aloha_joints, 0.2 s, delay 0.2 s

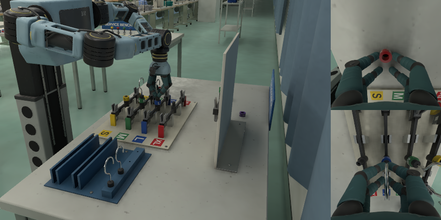R joints 78 4 -88 81 -102 91 78, 431 61 110, -1 -3 -100, -100 0 1, 0, tips 19 -6 130, 19 9 130, -19 4 131, -19 -8 130. L joints 92 91 -125 125 -110 63 38, 317 368 11, 0 0 -100, 100 0 0, 22, tips 18 18 131, 19 -20 131, -19 -15 130, -19 15 130. Torso joints 730. Base. Camera 808 -989 523, -29 87 -40, 95 32 0
[1.604, 1.591, -2.180, 2.173, -1.926, 1.105, 0.667, 0.20, 0.018, 0.018, 0.131, 0.019, -0.020, 0.131, -0.019, -0.015, 0.130, -0.019, 0.015, 0.130, 1.365, 0.064, -1.533, 1.422, -1.772, 1.593, 1.356, 0.00, 0.019, -0.006, 0.130, 0.019, 0.009, 0.130, -0.019, 0.004, 0.131, -0.019, -0.008, 0.130, 0.730, 0.000, 0.000, 0.000]

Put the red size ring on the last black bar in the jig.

[1.604, 1.595, -2.180, 2.177, -1.928, 1.105, 0.668, 0.17, 0.018, 0.017, 0.131, 0.019, -0.018, 0.131, -0.019, -0.017, 0.131, -0.019, 0.017, 0.131, 1.373, 0.072, -1.521, 1.439, -1.764, 1.600, 1.362, 0.00, 0.019, -0.001, 0.129, 0.019, 0.003, 0.129, -0.019, -0.002, 0.128, -0.019, -0.003, 0.128, 0.730, 0.000, 0.000, 0.000]
